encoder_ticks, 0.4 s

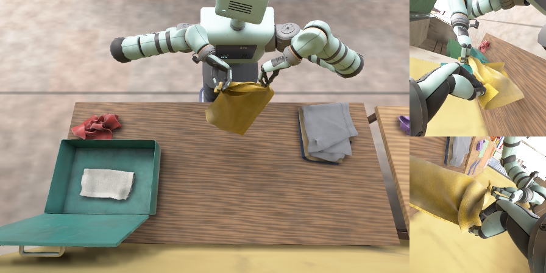R joints 111 80 -47 140 87 -70 11, 428 -80 446, 95 0 -31, 0 100 0, 0, tips 13 29 104, 18 41 105, 3 42 105. L joints 110 63 -37 106 147 -105 22, 408 82 447, 28 0 -96, -4 100 -1, 0, tips 10 -34 104, 17 -34 102, 4 -43 105. Torso joints 183. Base. Camera 854 -129 1135, -33 -1 -94, -1 100 -1
3313,2954,1512,3643,3043,1247,2169,0,13,29,104,18,41,105,3,42,105,3295,2765,1629,3258,3725,855,2299,0,10,-34,104,17,-34,102,4,-43,105,183,0,0,2048

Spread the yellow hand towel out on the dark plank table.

3312,2955,1512,3643,3042,1247,2169,0,17,64,85,15,18,91,4,30,98,3294,2765,1630,3258,3724,855,2299,0,17,-67,85,15,-19,92,4,-31,98,183,0,0,2048
